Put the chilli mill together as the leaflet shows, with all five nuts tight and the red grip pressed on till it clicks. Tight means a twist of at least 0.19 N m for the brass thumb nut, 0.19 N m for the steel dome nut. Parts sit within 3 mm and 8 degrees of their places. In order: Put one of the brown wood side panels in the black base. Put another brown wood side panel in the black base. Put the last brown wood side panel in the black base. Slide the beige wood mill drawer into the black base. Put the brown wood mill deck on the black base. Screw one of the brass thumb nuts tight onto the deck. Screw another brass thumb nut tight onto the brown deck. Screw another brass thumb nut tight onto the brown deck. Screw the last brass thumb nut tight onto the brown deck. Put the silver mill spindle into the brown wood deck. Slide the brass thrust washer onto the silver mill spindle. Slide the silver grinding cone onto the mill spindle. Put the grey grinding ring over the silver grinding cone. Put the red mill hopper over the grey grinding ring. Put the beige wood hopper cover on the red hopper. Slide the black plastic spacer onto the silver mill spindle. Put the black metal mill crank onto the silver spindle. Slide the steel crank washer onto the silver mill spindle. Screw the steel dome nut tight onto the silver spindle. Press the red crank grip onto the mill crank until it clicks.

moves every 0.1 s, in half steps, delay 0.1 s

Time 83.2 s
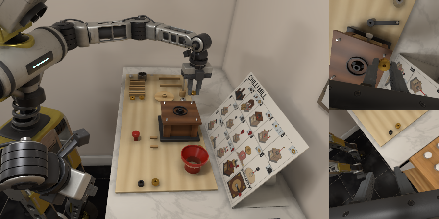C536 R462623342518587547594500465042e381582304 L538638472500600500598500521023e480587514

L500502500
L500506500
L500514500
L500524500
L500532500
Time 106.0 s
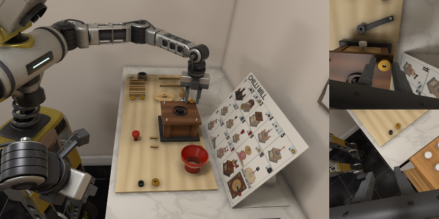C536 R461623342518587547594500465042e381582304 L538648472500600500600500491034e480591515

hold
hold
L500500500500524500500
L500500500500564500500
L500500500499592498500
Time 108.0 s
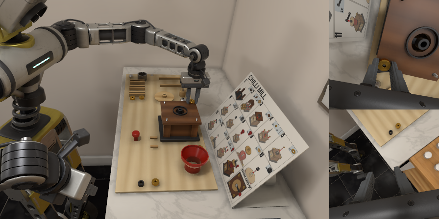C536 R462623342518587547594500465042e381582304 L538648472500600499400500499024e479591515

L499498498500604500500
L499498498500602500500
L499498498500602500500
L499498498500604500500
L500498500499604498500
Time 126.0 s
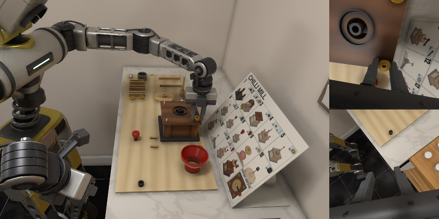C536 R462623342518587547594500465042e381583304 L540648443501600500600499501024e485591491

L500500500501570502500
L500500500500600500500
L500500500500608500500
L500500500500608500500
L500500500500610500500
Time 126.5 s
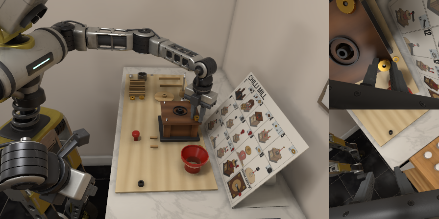C536 R461623342518587547594500465042e381583304 L540648443500600500573500432024e485591491

L500500500500610500500
L500500500500610500500
L500500500499610498500
L500500500499610498500
L500500500500610500500
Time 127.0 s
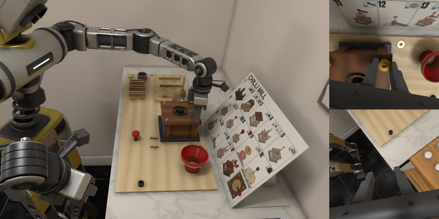C536 R461623342518587547594500465042e381583304 L540648443500600500488500401024e485592491

L500500500500610500500
L500500500500610500500
L500500500500610500500
L499500498500610500500
L499500498499610498500
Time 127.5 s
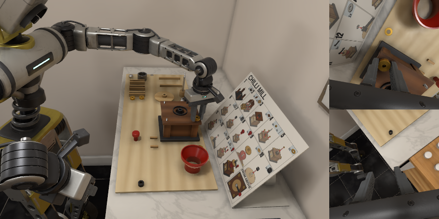C536 R462623342518587547594500465042e381583304 L540648443500600500405500470024e485592491

L499500498499610498500
L499500498500610500500
L499498498500610500500
L499498498500610500500
L499498498500610500500
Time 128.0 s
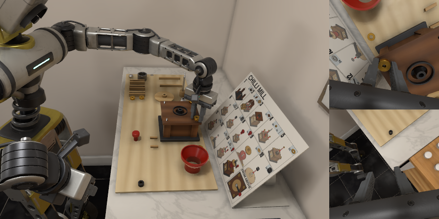C536 R462623342518587547594500465042e381583304 L540648443500600500426500567024e485592491

L499498498500610500500
L497498499500610500500
L497498499500610500500
L497498499500586500500
L497498499500542500500
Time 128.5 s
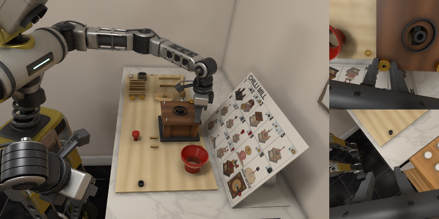C536 R462623342518587547594500465042e381583304 L540648443500600500519500598024e485592490

hold
hold
L498498501500498500510
hold
hold
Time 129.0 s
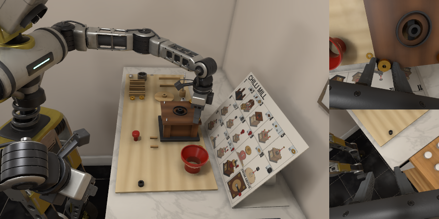C536 R462623342518587547594500465042e381583304 L540648443500600500529500596034e485592490

hold
L500502500500492500500
L500500500500458500500e500494500
L500500500500420500500
L500500500500402500500
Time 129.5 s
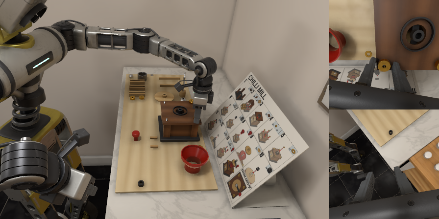C536 R462623342518586547594500465042e381583304 L540648443500600500507500600034e485591491

L500502500500398500500
L500500500500398500500
L500500500500400500500
L500500500500400500500
L500500500500398500500
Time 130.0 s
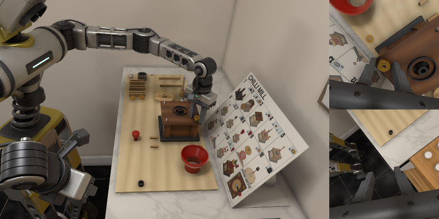C536 R461623342518587547594500465042e381582304 L540648443500600500428500570034e485591491

L500500500498398501500
L500500500498398501500
L500500500500398500500
L500500500500400500500
L500500500500400500500
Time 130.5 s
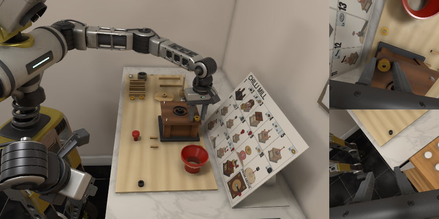C536 R461623342518587547594500465042e381582304 L540648443500600500402500480034e485591491

L500500500500398500500
L500500500500398500500
L500500500500400500500
L500500500500400500500
L500500500500398500500e499492503
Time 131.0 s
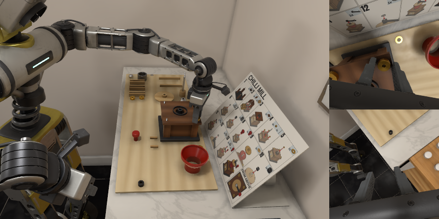C536 R461623342518586547594500465042e381582304 L540648443500600500468500405034e485592491

L500500500500398500500
L500498500500398500500
L500500500498398501500
L500500500498400501500
L500500500501400502500
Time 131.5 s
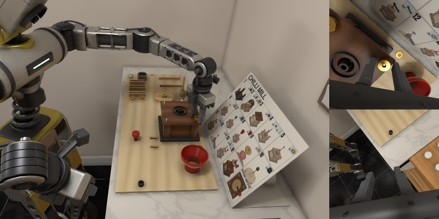C536 R461623342518586547594500465042e381583304 L540648443500600499552499415034e485591491

L500500500501398502500
L500500500500398500500
L500500500500406500500
L500500500500442500500
L500500500500480500500
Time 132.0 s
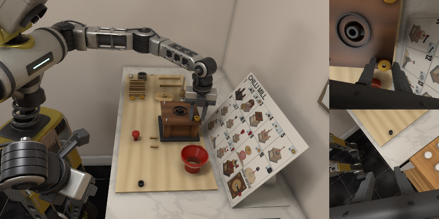C536 R461623342518587547594500465042e381583304 L540648443500600500600500498034e485591491

hold
hold
L500500500500500500478
hold
hold
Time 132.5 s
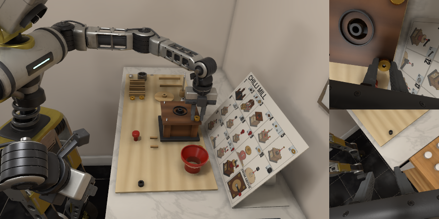C536 R461623342518587547594500465042e381583304 L540648443500600500600500502023e485591491

hold
L500500500500526500500
L500500500500570500500
L500500500500600500500
L500500500500608500500
L500500500500610500500
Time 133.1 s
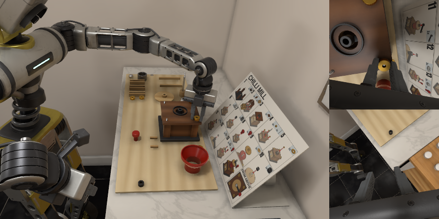C536 R461623342518587547594500465042e381583304 L540648443500600500595500467023e485591491

L500500500500610500500
L500500500500610500500
L500500500500610500500
L500500500499610498500
L500500500499610498500
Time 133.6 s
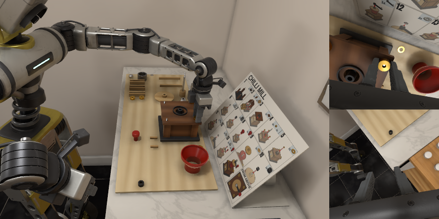C536 R461623342518587547594500465042e381583304 L540648443500600500509500400023e485591490

L500500500500610500500
L500500500500610500500
L500500500500610500500
L500500500500610500500
L500500500500610500500
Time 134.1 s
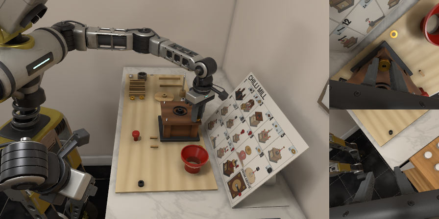C536 R461623342518587547594500465042e381583304 L540648443500600500425500434023e485591490

L500500500499610498500
L500500500499610498500
L500500500502610499500
L500500500502610499500
L500500500500610500500
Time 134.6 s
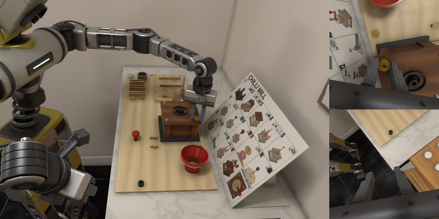C536 R461623342518587547594500465042e381583304 L540648443500600500409500541023e485591490

L500500500500610500500
L500500500500610500500
L500500500500610500500
L500500500500610500500
L500500500500584500500
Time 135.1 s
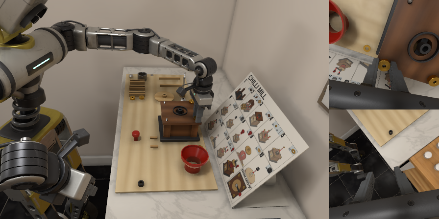C536 R461623342518586547594500465042e381583304 L540648443500600500480500598023e485591490

L500500500500540500500
hold
hold
L500500500500500500510
hold
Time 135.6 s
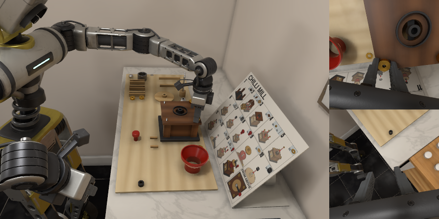C536 R461623342518587547594500465042e381583304 L540648443500600500528500596023e485591490

hold
hold
L500498500500492500500
L500500500500454500500
L500500500500416500500
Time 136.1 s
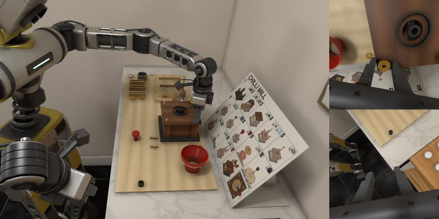C536 R461623342518587547594500465042e381583304 L540648443500600500528500596033e485591490

L500500500500398500500
L500500500500396500500
L499500498500396500500
L499500498500394500500
L500500500500394500500e500490500
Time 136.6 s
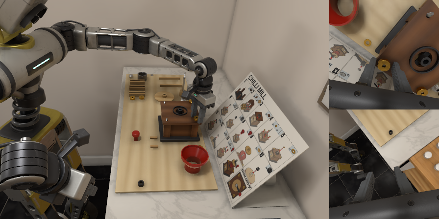C536 R461623342518587547594500465042e381583304 L540648443500600500440500580033e485592490

L500500500500394500500
L500500500500394500500
L500502500498394501500
L501500502499394498500
L501500502500394500500
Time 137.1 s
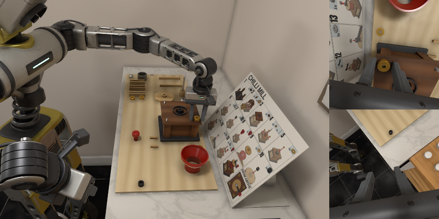C536 R461623342518587547594500465042e381583304 L540648443500600500400500492033e486590490

L500500500500396500500
L499500498500396500500
L500500500500394500500
L500500500500394500500
L500500500500394500500
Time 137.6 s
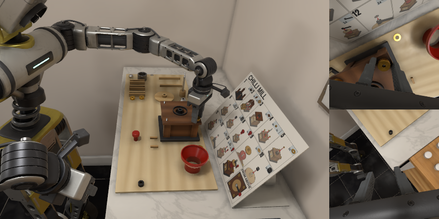C536 R461623342518586547594500465042e381583304 L540648443500600500453500412033e485591490

L500500500500396500500
L500500500500396500500
L500500500500394500500
L500500500500394500500
L500500500500394500500
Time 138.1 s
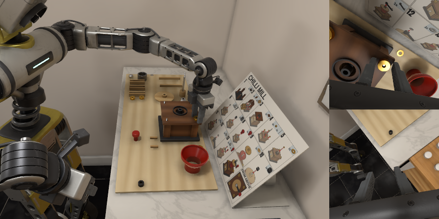C536 R461623342518586547594500465042e381583304 L540648443500600500549500413033e485591490

L500500500500394500500
L500500500500402500500
L500500500500440500500
L498500501500480500500
hold
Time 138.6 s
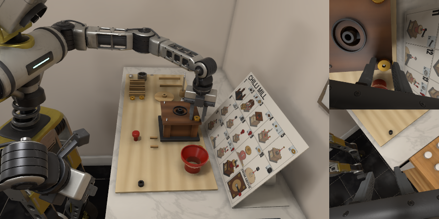C536 R461623342518587547594500465042e381583304 L540648443500600500598500481033e485591490

L500500500
L500500500500500500479
hold
L500500500
hold
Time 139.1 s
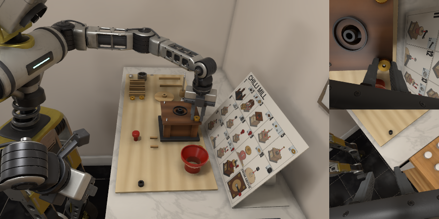C536 R462623342518587547594500465042e381583304 L540648443500600500598500482024e485591491

L500500500500508500500
L500500500500544500500
L500500500500582500500
L500500500500598500500
L500500500500602500500
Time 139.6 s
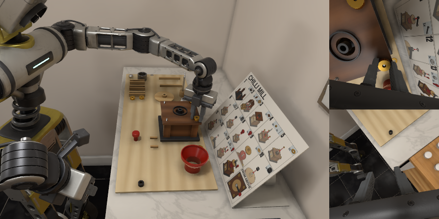C536 R461623342518587547594500465042e381583304 L540648443500600500587500451023e485591491

L500500500500602500500
L500500500500602500500
L500500500500602500500
L500500500500602500500
L500500500500602500500
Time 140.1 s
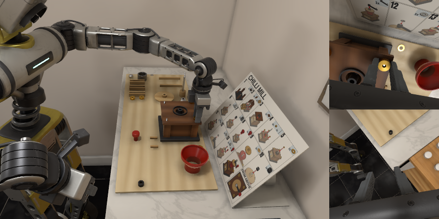C536 R461623342518587547594500465042e381583304 L540648443500600499500499400023e485591491

L500498500502602499500
L500498500502602499500
L500498500500602500500
L500498500500602500500
L500498500500604500500
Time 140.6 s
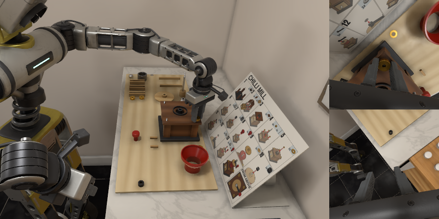C536 R462623342518587547594500465042e381583304 L540648443500600500418500443023e485591490

L500498500500604500500
L500498500500602500500
L500498500500602500500
L500498500500602500500
L500498500500602500500
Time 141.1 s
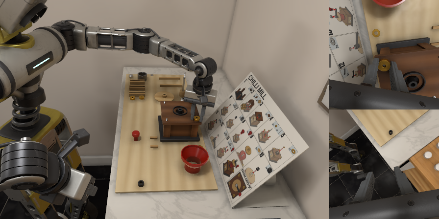C536 R462623342518587547594500465042e381583304 L540648443500600500404500528023e485591490

L500498500500602500500
L500498500500602500500
L499498498500604500500
L499498498500604500500
L500498500500598500500
